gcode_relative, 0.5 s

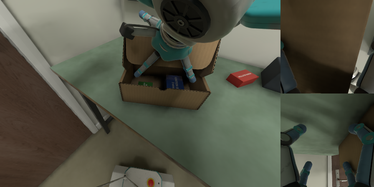R 544 -47 846, -2 66 -75, -72 51 47, 101, tips 0 -56 123, 57 0 123, 0 58 123, -56 0 123. L 440 -23 936, 78 1 -62, 44 70 56, 126, tips 0 105 99, 104 0 100, 0 -105 99, -104 0 100. Base. Head 8 48. Camera 155 11 1066, 66 9 -74, 14 -99 0

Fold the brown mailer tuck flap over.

T1 G91 G1 X0.0 Y0.0 Z0.0 A0.0 B0.0 C0.0 S101.0
T1 M100 (middle) 0.0 -1.2 -0.9
T2 G91 G1 X-46.5 Y2.1 Z-1.2 A-0.1 B24.0 C-0.5 S126.1
T2 M100 (index) -1.4 0.0 2.4
T2 M100 (middle) 0.0 -0.5 -1.0
